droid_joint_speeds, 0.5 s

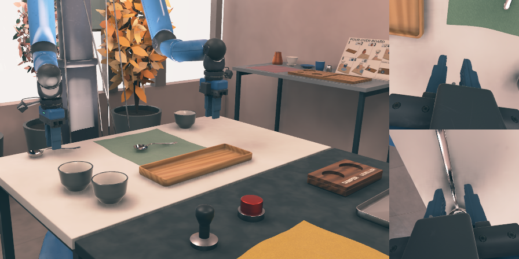R joints 20 -15 105 0 -89 -109, 323 -303 871, 0 0 -100, 100 -2 0, 32. L joints -5 21 76 0 -98 -85, 564 171 952, 0 0 -100, -100 1 0, 24. Torso joints 830. Base. Camera 1643 -837 1316, -73 63 -27, 65 76 2

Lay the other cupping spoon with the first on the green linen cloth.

[-0.01, 0.01, -0.09, 0.00, 0.08, 0.00, 0.66, 0.00, 0.00, 0.00, 0.00, 0.00, 0.00, 0.74, 0.000, 0.000, 0.000, 0.000]
